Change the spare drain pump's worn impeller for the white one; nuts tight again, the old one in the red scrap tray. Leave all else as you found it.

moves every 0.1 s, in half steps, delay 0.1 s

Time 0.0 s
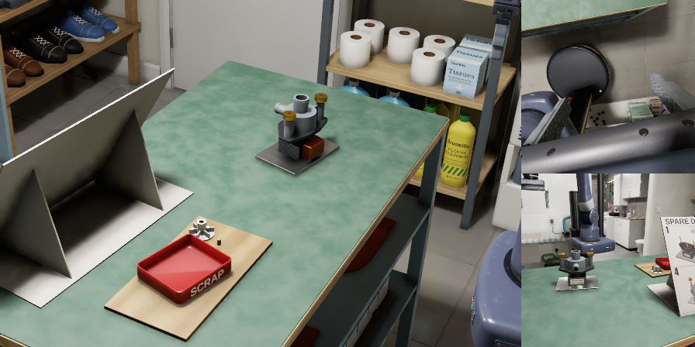C533 R623674638500600500534500594110e632600555

hold
R490494503500508500500
R476486506500524500460
R453488510500544500460
R430500517500562500460
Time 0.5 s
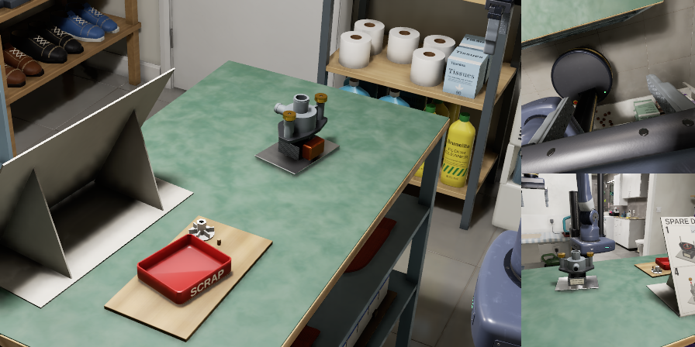C533 R619672639500600500546500589097e631600556

R418510521500578500460
R415516522500594500460
R418520521502602501467
R418520521502606501500
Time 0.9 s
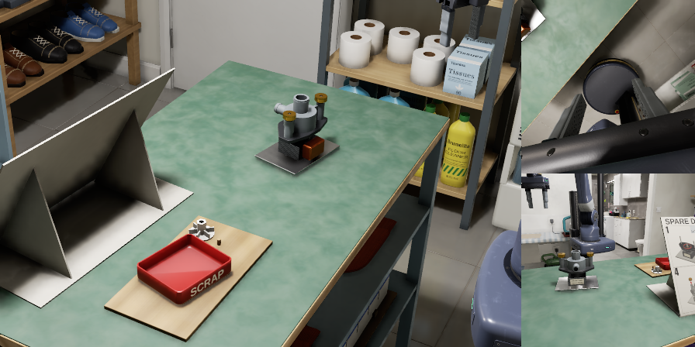C533 R601675643501600500590500544061e626602563

R420520521501604503500
R418522521499606502500
R420522519500604500500
R418524521502606501500
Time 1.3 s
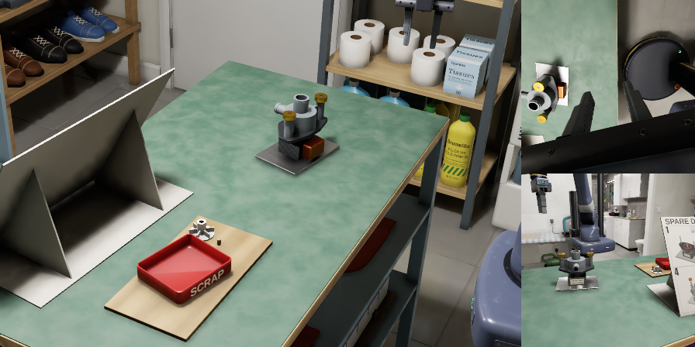C533 R583680648500600499594499467042e619606571

R420524519502604501500
R422524520501604503500
R420526519501606503500
R420526519502604501500
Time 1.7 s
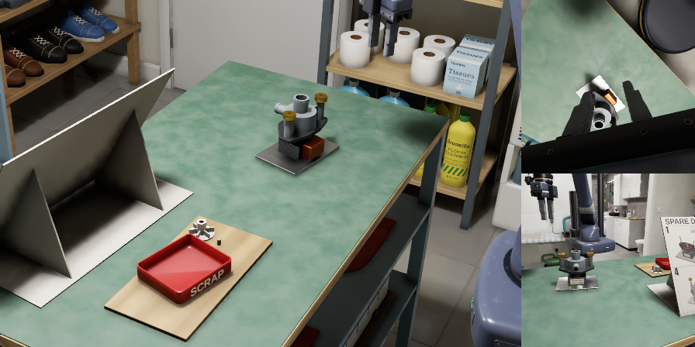C533 R565685652500600500542500409042e609613580

R422526520500602500500
R422528520501600503500
R427528518501586503500
R435526514502566501500
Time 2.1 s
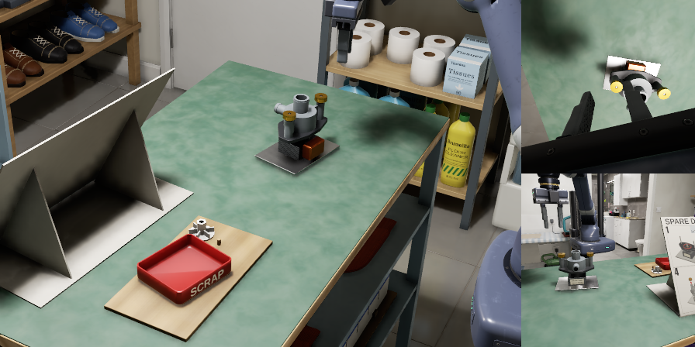C533 R548692657500600500468500405042e598623588

R455522511500546500500
R475516505500530500500
R491506501502516501500
R498500499
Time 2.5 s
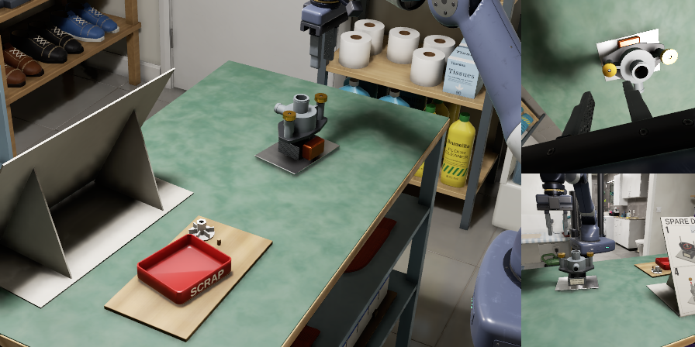C533 R539696659501600500440500420042e591631593

hold
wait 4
R503496497
hold
hold
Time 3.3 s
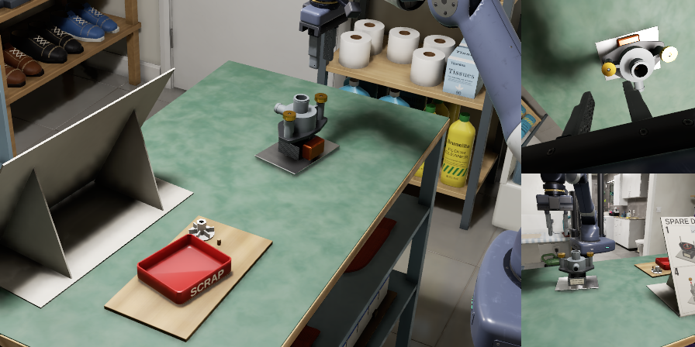C533 R539696659500600500439500421042e591631593

R503502499
R505518493
R508536490
R506558489
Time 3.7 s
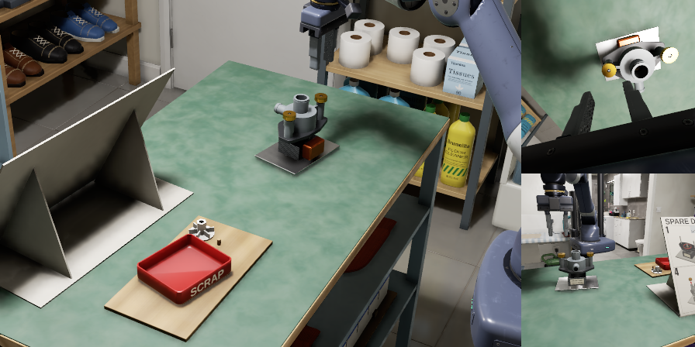C533 R539698659500600500439500421042e591631592

R505572491
R505566493
R503552497
R501532498499500502500
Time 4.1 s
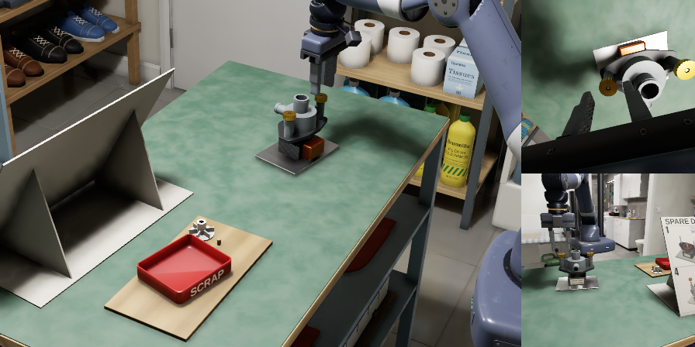C533 R540712657500600500439500421042e590631593

R501516498499500502460
R503504499
R503500499
hold
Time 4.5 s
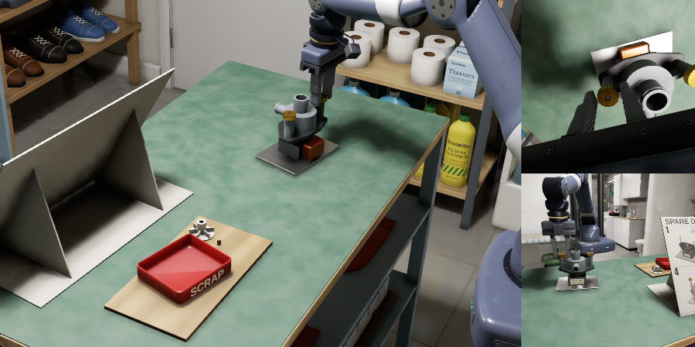C533 R540717657500600500439500421029e590633594

hold
hold
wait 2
R501498498500452500500
R501498498500404500500
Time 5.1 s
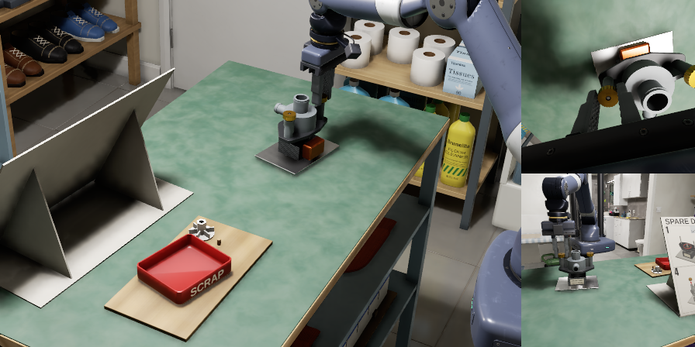C533 R540717657500600500443500418026e590633594

R500498500500388500500
R500498500500386500500
R500498500500386500500
R501498498500386500500
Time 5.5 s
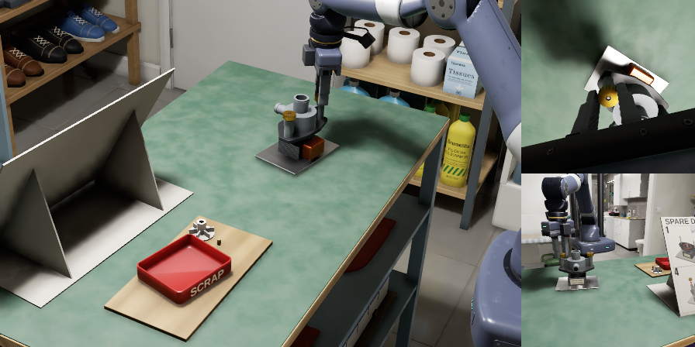C533 R540717657500600500524500403026e590633594

R501498498500386500500
R501498498500388500500
R501498498500386500500
R501498498500388500500
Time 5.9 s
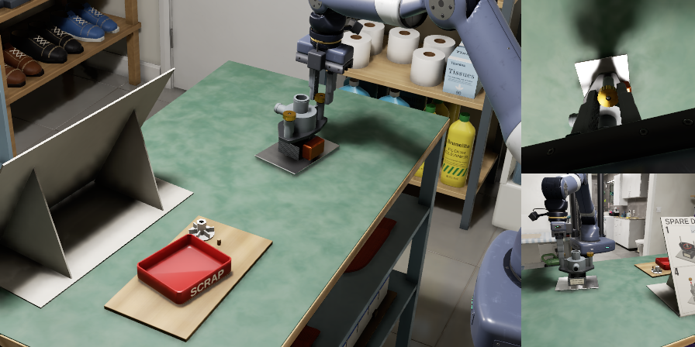C533 R540717657500600500589500455026e590633594

R501498498500386500500
R501498496500386500500
R501498496500388500500
R501498496500386500500
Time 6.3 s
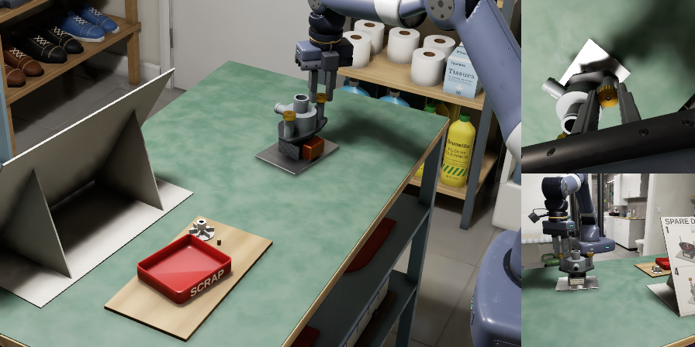C533 R540717657500600500592500539026e590633594

R501498496500386500500
R501498496500386500500
R501498496500386500500
R503498497500386500500
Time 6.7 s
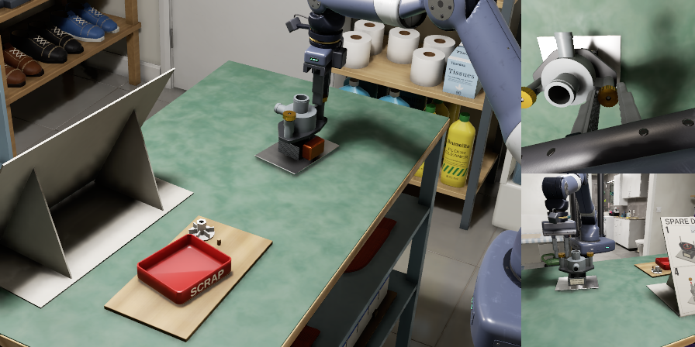C533 R539717657500600500531500595026e590633594

R503498497500384500500
R503498497500388500500
R503498497500388500500
R503498497500386500500
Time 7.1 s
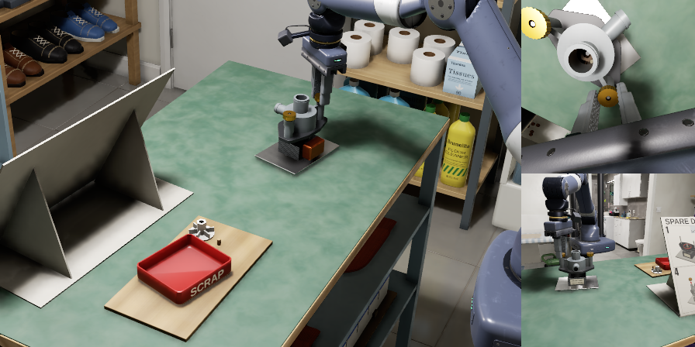C533 R539717657500600500447500585026e590633594

R503498497500386500500
R505498498500388500500
R505498498500386500500
R504498500500394500500
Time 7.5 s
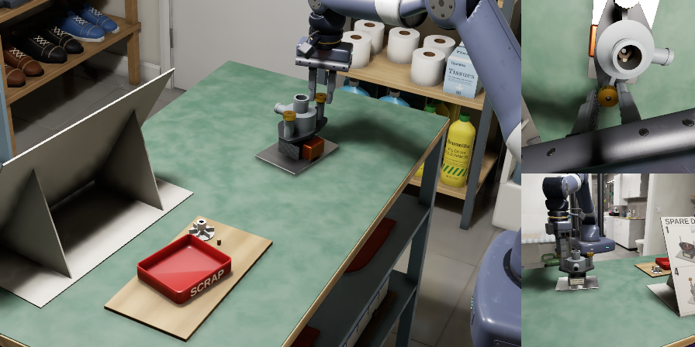C533 R540717657500600500401500514026e590633593

R503498499500420500500
R503498499500450500510
R503498499500476500509
hold
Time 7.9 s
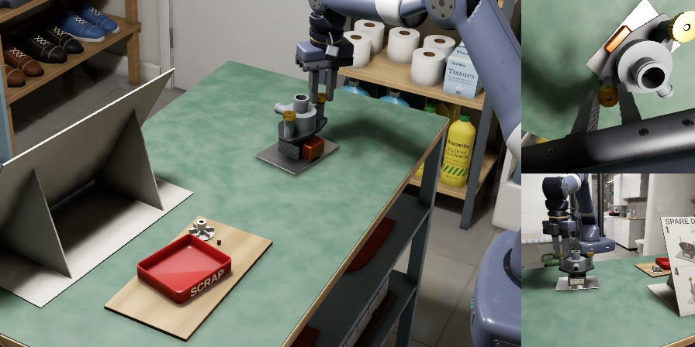C533 R540717657500600500407500463031e590633593

hold
R503498499500510500500
R503498499500550500500
R501498498500594500500
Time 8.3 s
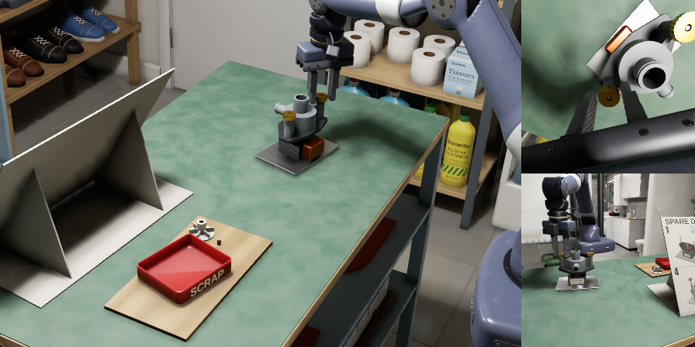C533 R540717657500600500405500469035e590633594

R501498498500614500500
R501498498500614500500
R502498501500618500500
R502498501500620500500
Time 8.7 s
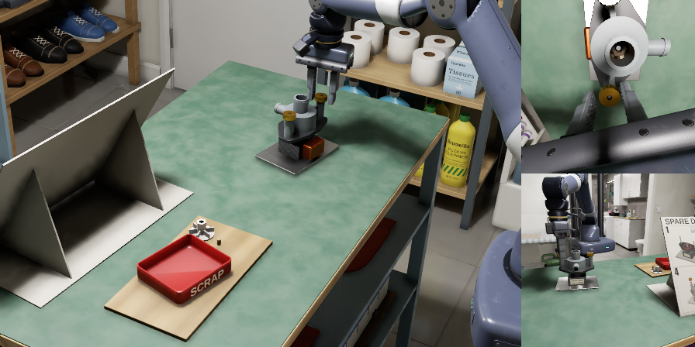C533 R540717657500600500414500550035e590633594

R501498498500618500500
R501498498500616500500
R501498498500618500500
R503498499500616500500
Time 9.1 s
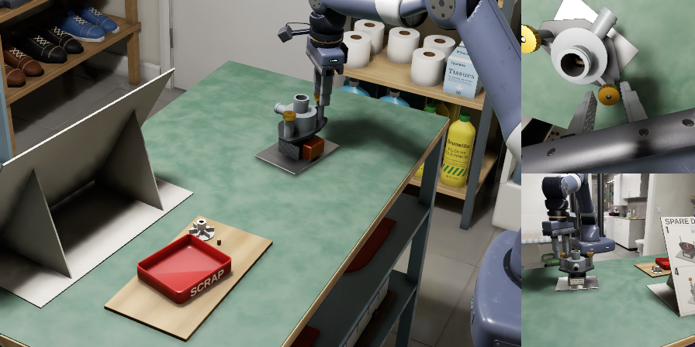C533 R540717657500600500485500599035e590633594

R503498499500618500500
R501498498500618500500
R501498498500618500500
R501500498500616500500
